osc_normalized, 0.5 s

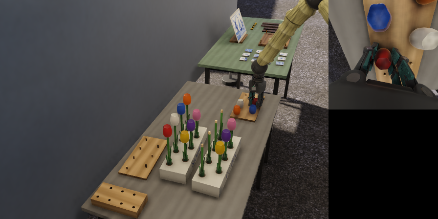R 599 -668 36, 0 0 -100, 91 -42 0, 36. Base. Camera 460 1028 1043, 33 -78 -53, -93 -36 -5

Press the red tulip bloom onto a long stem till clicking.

[0.010, 0.060, 0.260, 0.000, 0.000, 0.000, 0.54, 0.000, 0.000, 0.000]
